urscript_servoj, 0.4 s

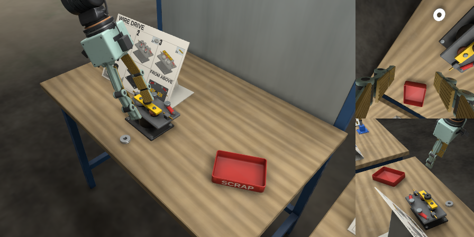R joints 10 30 112 -44 34 86, 750 -261 230, 13 -42 -90, 87 49 -10, 90. Torso joints 155. Camera 350 -854 802, 51 54 -67, 73 -69 0
servoj([0.1764, 0.5165, 1.9587, -0.7725, 0.5882, 1.4961])
rq_move(124)
set_torso([0.155])

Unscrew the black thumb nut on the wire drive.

servoj([0.1792, 0.5696, 1.8124, -0.4001, 0.6647, 1.9291])
